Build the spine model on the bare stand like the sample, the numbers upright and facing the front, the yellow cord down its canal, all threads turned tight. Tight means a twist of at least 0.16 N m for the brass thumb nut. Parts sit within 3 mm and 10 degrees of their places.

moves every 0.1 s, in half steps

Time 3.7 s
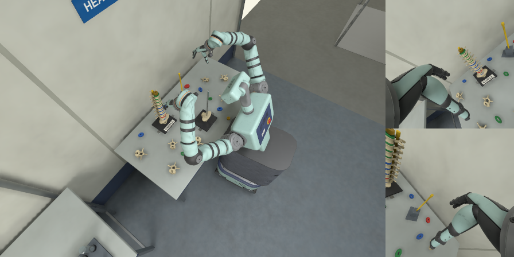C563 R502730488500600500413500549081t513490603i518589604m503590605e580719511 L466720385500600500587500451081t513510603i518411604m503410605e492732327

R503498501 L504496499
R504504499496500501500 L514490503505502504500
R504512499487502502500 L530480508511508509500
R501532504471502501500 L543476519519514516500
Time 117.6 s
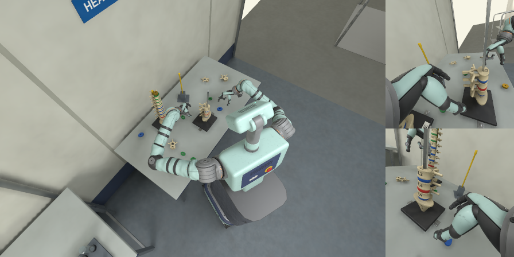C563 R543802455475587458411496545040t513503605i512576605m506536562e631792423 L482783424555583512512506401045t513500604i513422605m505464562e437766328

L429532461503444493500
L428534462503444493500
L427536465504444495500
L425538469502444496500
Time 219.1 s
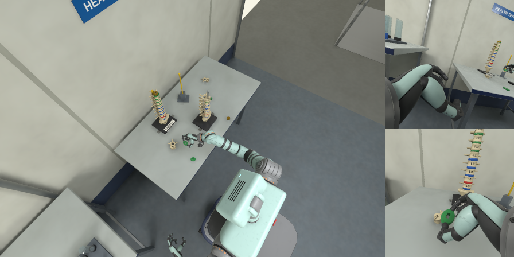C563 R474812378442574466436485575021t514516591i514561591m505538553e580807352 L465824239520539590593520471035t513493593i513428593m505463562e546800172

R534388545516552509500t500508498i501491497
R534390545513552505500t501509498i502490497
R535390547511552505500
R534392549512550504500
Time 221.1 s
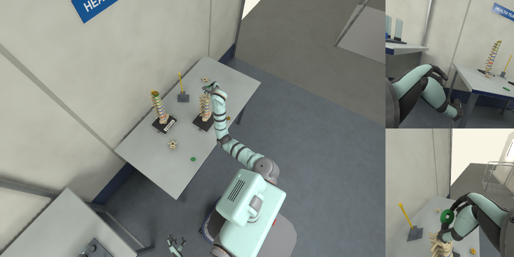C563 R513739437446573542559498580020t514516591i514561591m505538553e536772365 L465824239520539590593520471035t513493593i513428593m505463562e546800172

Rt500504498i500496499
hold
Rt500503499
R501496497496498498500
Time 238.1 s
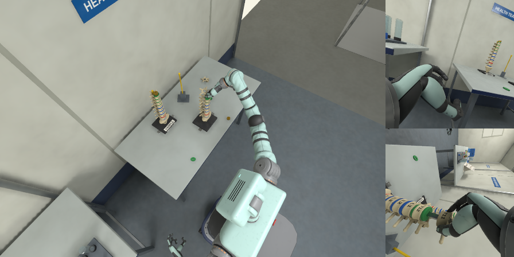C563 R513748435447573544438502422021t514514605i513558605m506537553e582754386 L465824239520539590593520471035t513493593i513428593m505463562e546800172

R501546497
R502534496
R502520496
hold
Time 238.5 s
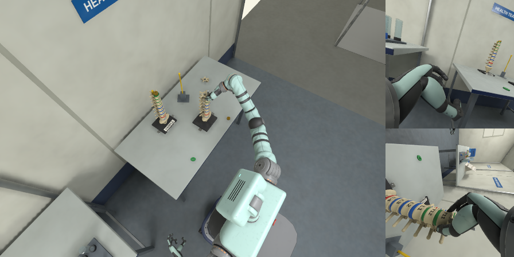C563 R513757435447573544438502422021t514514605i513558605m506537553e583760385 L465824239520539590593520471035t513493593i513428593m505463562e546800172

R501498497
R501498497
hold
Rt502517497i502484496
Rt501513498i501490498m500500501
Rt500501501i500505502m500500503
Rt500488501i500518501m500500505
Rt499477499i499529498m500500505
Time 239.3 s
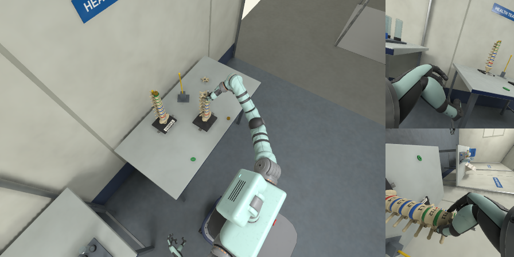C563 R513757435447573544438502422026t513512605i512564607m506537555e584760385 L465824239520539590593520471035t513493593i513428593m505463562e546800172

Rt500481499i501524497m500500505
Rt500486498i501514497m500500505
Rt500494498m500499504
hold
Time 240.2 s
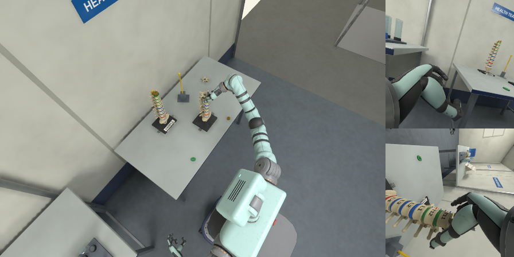C563 R513756435447573544438502422058t513491603i513586604m506536562e584760385 L465824239520539590593520471035t513493593i513428593m505463562e546800172

R525486473497506499500t500509498i500491496
R533516460493518500500t500506497i500496498
R531548450488526496500t500505501i500496501m500500499
R517576440479532490500t500501498i500499498m499500500e552564469
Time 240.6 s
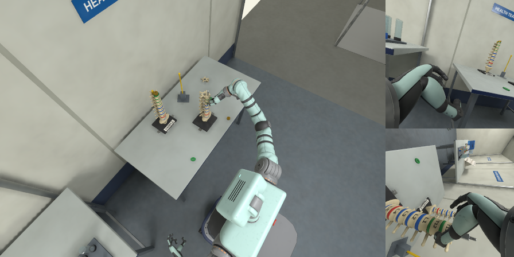C563 R519760427454575546429499430042t513501602i513577602m506536562e595766382 L465824239520539590593520471035t513493593i513428593m505463562e546800172

R501592434472534488500t500502500i500498500e539560468
R487594431469534483500t500507499i500493499m500500498e528544473
R477590428465532481500t500499498i500501499m500500501e514530481
R470586426460528481500t500501500i500499500m501500500e501524487
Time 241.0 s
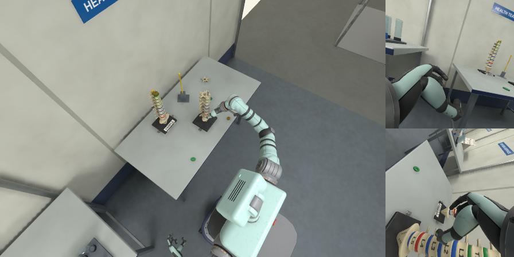C563 R518781412475590537413495452035t513506601i513572601m505536561e602777376 L465824239520539590593520471035t513493593i513428593m505463562e546800172

R466584426457526481500t500505500i500496500m500500499e487522492
R460582425456524482500t500498499i500503499m500500501
R456578426453524484500t499497498m500500501
R453576425451522485500
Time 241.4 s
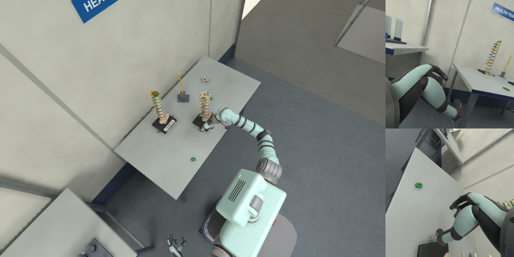C563 R510801395493599508404495471038t513505600i513574600m505536562e598782375 L465824239520539590593520471035t513493593i513428593m505463562e546800172

R450574425449520486500t500497498
R448572424449520486500t500499499e452542480
R449570426449520489500e451548471
R450566428453518491500
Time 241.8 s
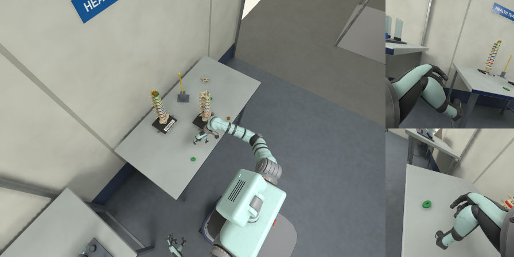C563 R499818378502595469401498488042t512502598i513577600m505536563e587790370 L465824239520539590593520471035t513493593i513428593m505463562e546800172

R454560434459514494500
R462550446466512497500
R472538459474508498500
R482528474487504499500
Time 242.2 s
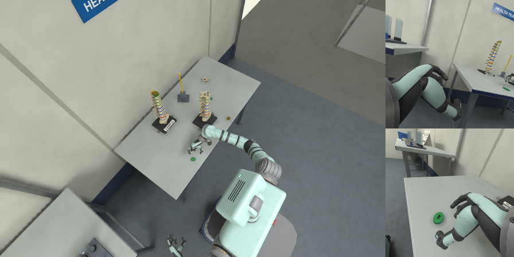C563 R490829365502584445400500497041t512502598i513577600m505536563e580798364 L465824239520539590593520471035t513493593i513428593m505463562e546800172

R490518482494502499500
hold
hold
hold
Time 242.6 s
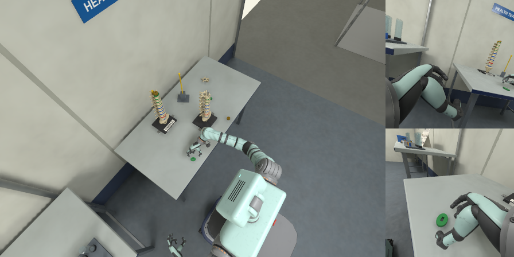C563 R489832363502582443400501498041t512502598i513577600m505536563e579799363 L465824239520539590593520471035t513493593i513428593m505463562e546800172

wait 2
R501496502
hold
R503498501
hold
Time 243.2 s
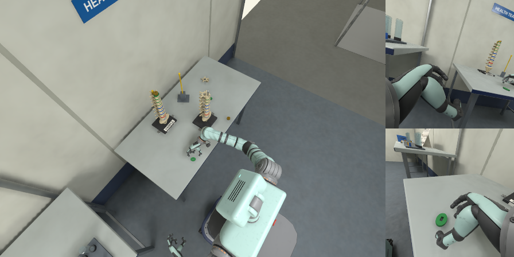C563 R489832363502582443400501498041t512502598i513577600m505536563e579799363 L465824239520539590593520471035t513493593i513428593m505463562e546800172

hold
R496512491499502503500t501501498i500498497
R493526483t501505494i500495494
R491532480i500495494
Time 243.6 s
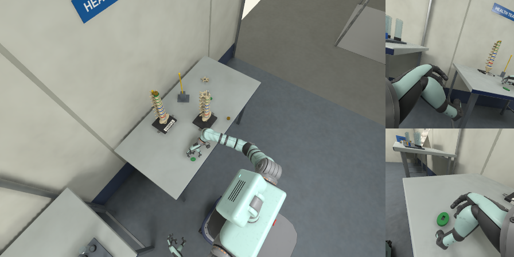C563 R488835361500582443400500499038t513504596i513574597m505536563e578800361 L465824239520539590593520471035t513493593i513428593m505463562e546800172

R492532478500502500500t500504495i500495494
R496524483t500504497i500496497
R499514491t500506498i500496498
R499506496i500496500
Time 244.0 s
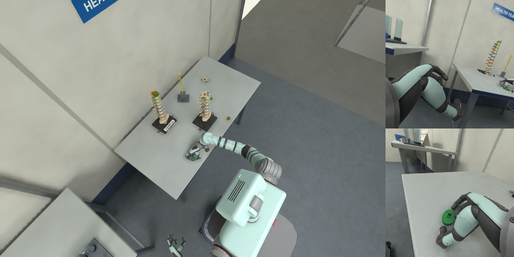C563 R487841358500582442400500500030t514510591i513568591m505536563e577803358 L465824239520539590593520471035t513493593i513428593m505463562e546800172

Ri500495500
Rt499506499i500495500
Ri501495500
Ri501495500
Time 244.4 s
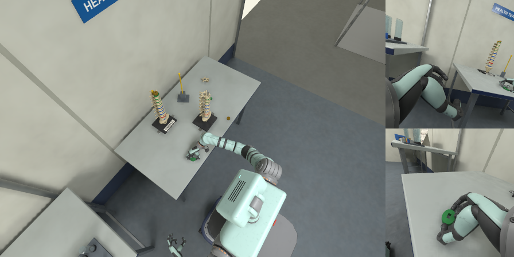C563 R486841358500582443400499500022t514515590i514563591m505536562e577803358 L465824239520539590593520471035t513493593i513428593m505463562e546800172

Rt499499500i500500501
Rt499501500i500497499m500500499
Rt500505499i501494498m500500497
Rt500508499i501492497
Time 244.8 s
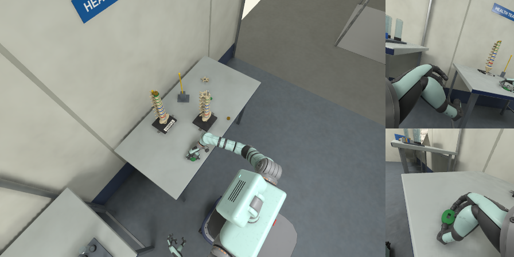C563 R486841358500582443400500500021t514515590i514562591m505536561e577803358 L465824239520539590593520471035t513493593i513428593m505463562e546800172

Rm500500497
Rt500509499i501491498m500500497
hold
R502496499m500500497
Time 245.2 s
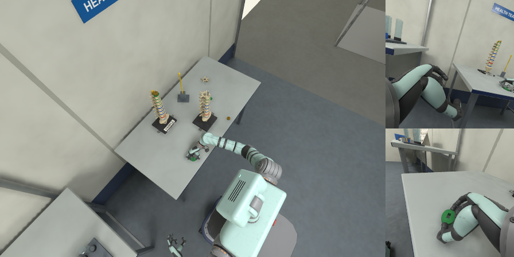C563 R487841358500582443400500500020t515516590i514561591m505536558e577803358 L465824239520539590593520471035t513493593i513428593m505463562e546800172

R502486499
R502470499i501492498m500500497
R501444497t500505499i501495499e502490513
R499420498t500504499i501496499
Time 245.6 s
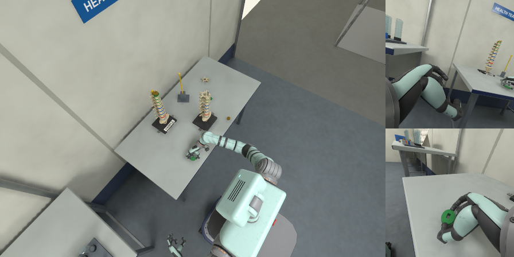C563 R487835358500582443400500500020t514516591i514561591m505536555e578802360 L465824239520539590593520471035t513493593i513428593m505463562e546800172

R497400499i501495499m500501499
R496386501t500506498i501494498m500501499
R494380499499498498500t500507498i501493498m500501499
R493378497i501492498e482448544
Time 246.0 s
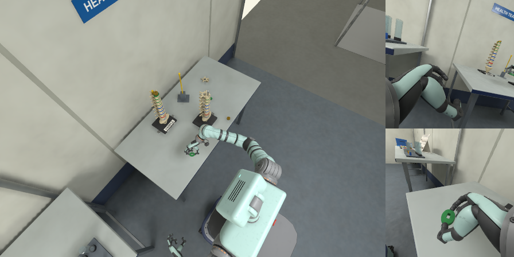C563 R485811358500582443400500500021t514516591i514561592m505537553e578792369 L465824239520539590593520471035t513493593i513428593m505463562e546800172

R492378498t500508498i501491497e477446540
R492378498t500509497i501490496e476440539
R491378497e472434537
R491380497e470430533
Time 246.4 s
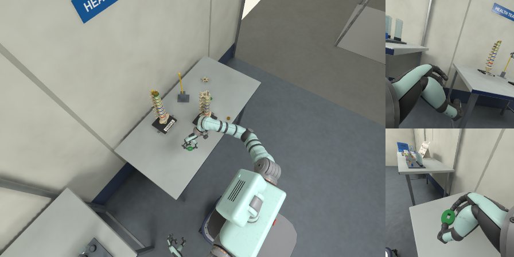C563 R483785358501582443400501499021t514516591i514561591m505538553e573779377 L465824239520539590593520471035t513493593i513428593m505463562e546800172

R489380495499500498500e467426530
R489380495e464424525
R488380496500498500500e462422519
R488380496500498500500t501508498i501492497m500500499e460420513
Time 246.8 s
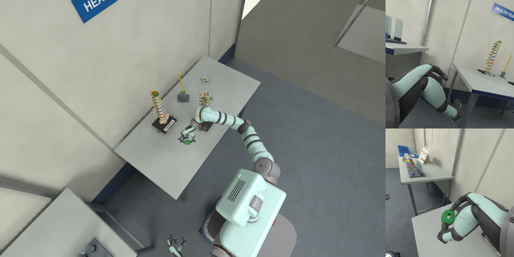C563 R481759357502582443400502499021t514516591i514561591m505538553e565762383 L465824239520539590593520471035t513493593i513428593m505463562e546800172

R489386495t501505498i501495498e461422507
R488392494t501504499i501496499e461426503
R489408495500500500500t500504499e466436499
R491426497m500500501e471446496
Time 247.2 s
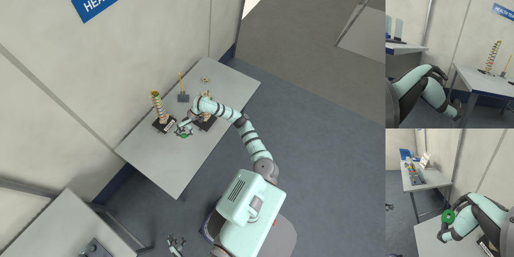C563 R478736357503582443400502498021t514516591i514562592m505538552e557746384 L465824239520539590593520471035t513493593i513428593m505463562e546800172

R493444497i500495499e479462495
R498462497
R501480497
hold
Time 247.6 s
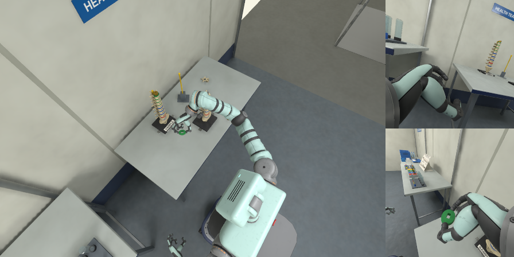C563 R476728356503582443400502498021t514516591i514562592m505538553e554739383 L465824239520539590593520471035t513493593i513428593m505463562e546800172

hold
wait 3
R502498496
hold
R502498499
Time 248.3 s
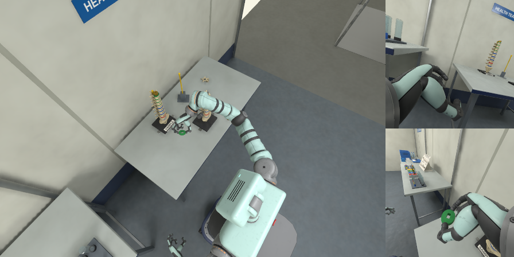C563 R476728356503582443400502498021t514516591i514562592m505538553e554740383 L465824239520539590593520471035t513493593i513428593m505463562e546800172

hold
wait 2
B499497502
B498492505
B497487508
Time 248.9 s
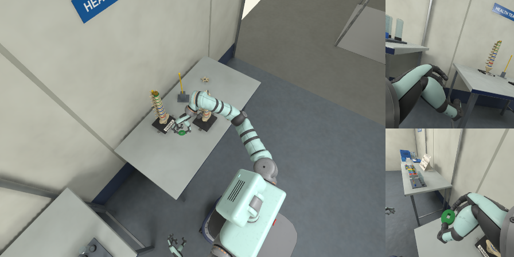C563 R476728356503582443400502497021t514516591i514562592m505538553e555740384 L466825239519539590594520471035t513493593i513428593m505463562e548800173

R508498504500500500500 B496482511
R507498503 B494476514
B493471518
B493466521
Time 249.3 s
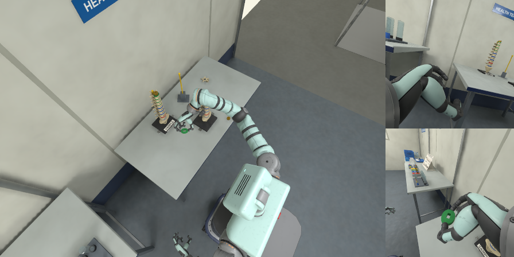C563 R479728359506582443400503494021t514516591i514562592m505538553e557740391 L473825242516539591595520475035t513493593i513428593m505463562e559800179

B492461523
B490457526
B489453529
B489448532
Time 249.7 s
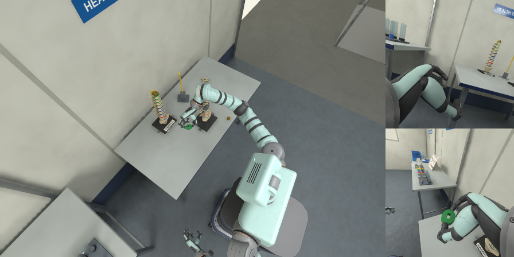C563 R486728365510582444401503485021t514516591i514562592m505538553e560740402 L489824248508539592596520483035t513493593i513428593m505463562e578800191

B489445534
B488441535
B487438537
B487436539
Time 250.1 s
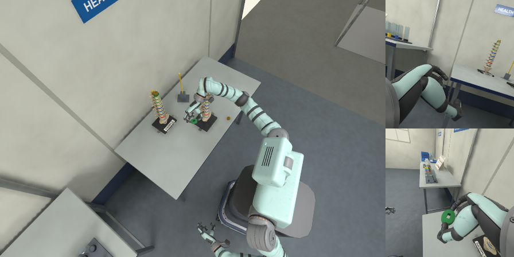C563 R493728374516582445403503475021t514516591i514562592m505538553e562740419 L509825258498539592598520494035t513493593i513428593m505463562e604800212

B486434541
B486432542
B486430542
B486429543
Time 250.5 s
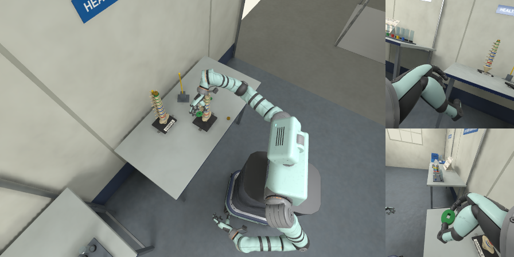C563 R500728385523582448407502463021t514516591i514562592m505538553e563740439 L531824272486539591598520506035t513493593i513428593m505463562e630800238

B485428544
B485428544
B485428543
B486429543
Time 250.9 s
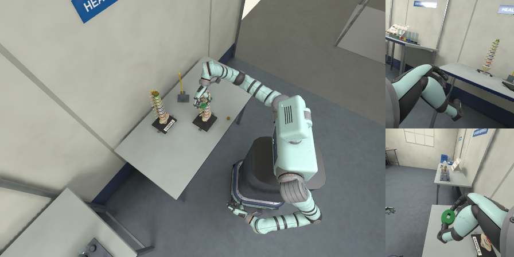C563 R505728398530582452413502450021t514516591i514562592m505538553e561740460 L551824290474539588596521519035t513493593i513428593m505463562e655800270

B486430542
B486432542
B486434541
B487436539
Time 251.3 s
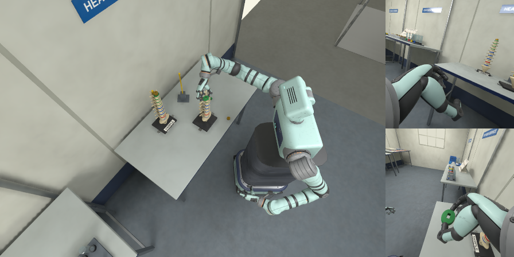C563 R509728411536582456420502440021t514516591i514562592m505538553e556740479 L568824310463539584593520531035t513493593i513428593m505463562e673800303

B487438537
B488441535
B489445533
B489449531
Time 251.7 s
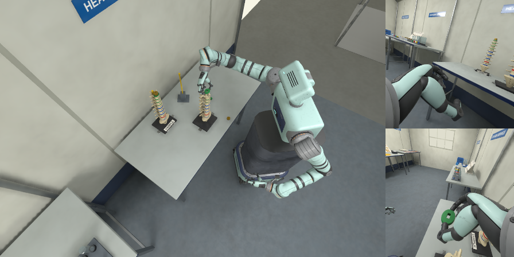C563 R511728423541582460427502431021t514516591i514562592m505538553e550740495 L581824329454539580589521541035t513493593i513428593m505463562e686800333

B489453529
B491457527
B492461524
B492466520
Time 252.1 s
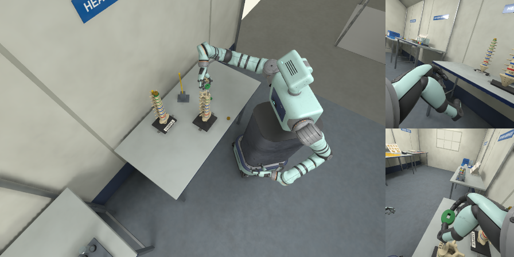C563 R511728431544582463433502426021t514516591i514562592m505538553e544740506 L589824343447539576585521548035t513493593i513428593m505463562e694800356

B493471517
B495477515
B496482512
B497487508
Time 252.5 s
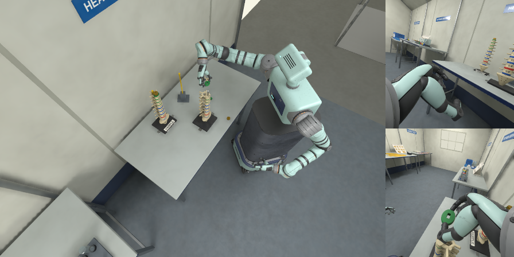C563 R511728436545582465437502423021t514516591i514562592m505538553e541740512 L593824351444539573583521552035t513493593i513428593m505463562e697800369

B498492504
hold
hold
hold
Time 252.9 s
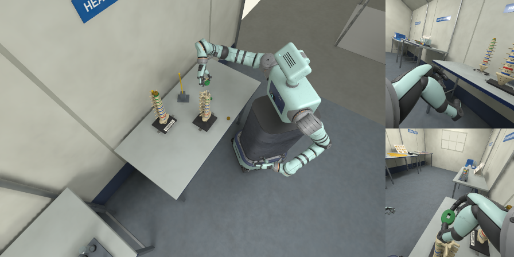C563 R511728437546582466437502422021t514516591i514562592m505538553e540740514 L594824353444539573582521553035t513493593i513428593m505463562e697800372

hold
hold
R506510501498500501500
R509524499497498502500
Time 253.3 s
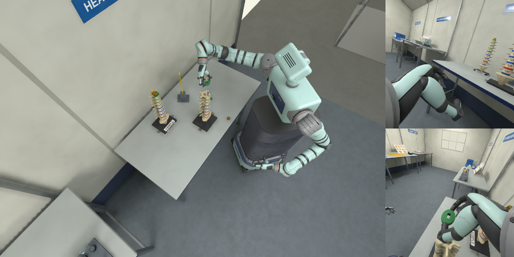C563 R512729437545582466437502422021t514516591i514562592m505538553e541741514 L594824353444539573582520553035t513493593i513428593m505463562e697800372

R510534498497496502500
R510540498497496502500
R508534497497496499500
R504522499
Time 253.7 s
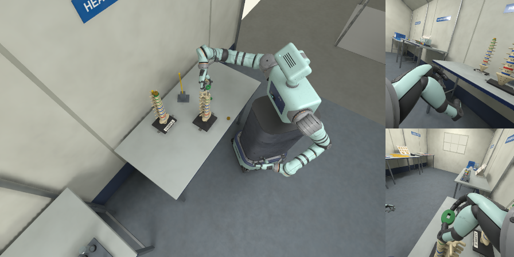C563 R513737436545582465439499421021t514516591i514562592m505538553e542748516 L594824353444539573582520553035t513493593i513428593m505463562e697800372

R503510501
hold
hold
hold
R503498501498500501500
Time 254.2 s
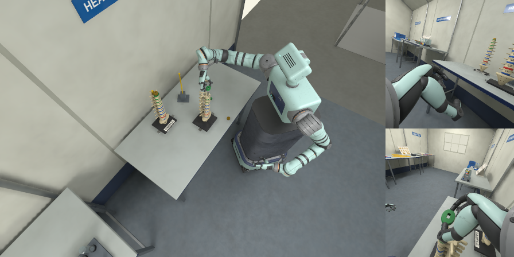C563 R513739436546582465440499420021t514516591i514562592m505538553e542749517 L594824353444539573582520553035t513493593i513428593m505463562e697800372

R503500501
R504504499497498499500
R503506498
R502508499
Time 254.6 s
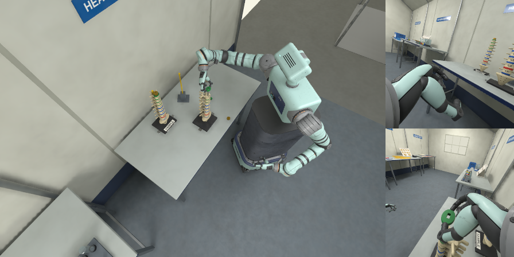C563 R513741436546581464441498420021t514516591i514562592m505538553e542751517 L594824353444539573582520553035t513493593i513428593m505463562e697800372

R501508502
R503508501
R503508501
R501508502
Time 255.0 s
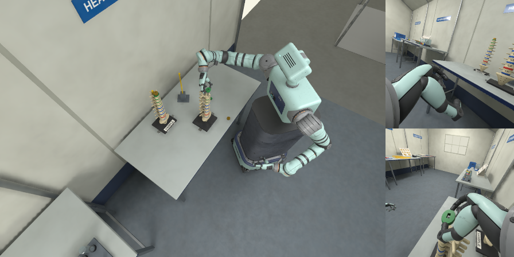C563 R513743436546581464440498420021t514516591i514562592m505538553e543752517 L594824353444539573582520553035t513493593i513428593m505463562e697800372

R503510501
R503510501
R503508501
R504506499
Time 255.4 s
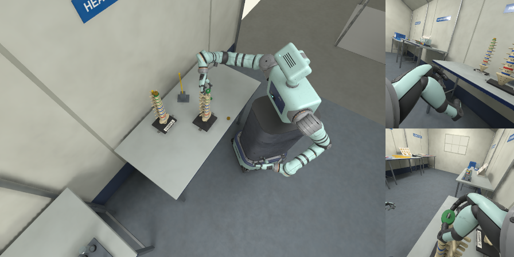C563 R513746436546581464440498420021t514516591i514562592m505538553e543754518 L594824353444539573582520553035t513493593i513428593m505463562e697800372

R503506501
R502502499
hold
hold
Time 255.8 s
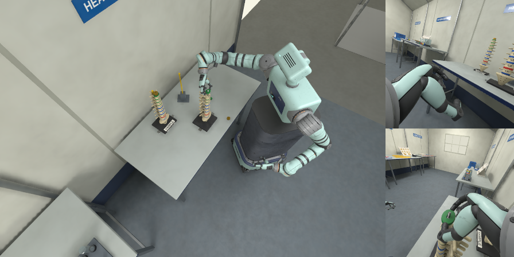C563 R513747436546581464440498420021t514516591i514562592m505538553e543755518 L594824353444539573582520553035t513493593i513428593m505463562e697800372

R503520501
R503542501e510538500
R503538501
R504522499
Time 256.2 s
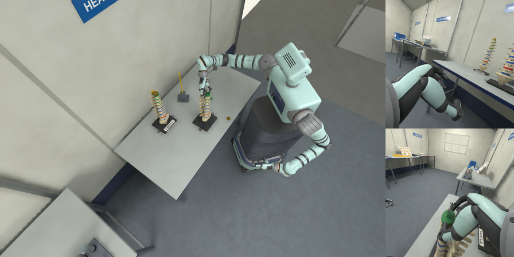C563 R513754436546581464440498420021t514516591i514562592m505538553e545760518 L594824353444539573582520553035t513493593i513428593m505463562e697800372

R504508499
hold
Ri501493497
Rt500503499i501494498
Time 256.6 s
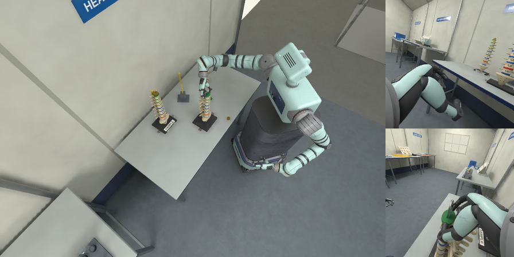C563 R513755436546581464440498420021t514516591i514561591m505538553e545761518 L594824353444539573582520553035t513493593i513428593m505463562e697800372

R502498499i500496499
Rt500501500i500499500
Rt500499500i500501500
Ri500501500
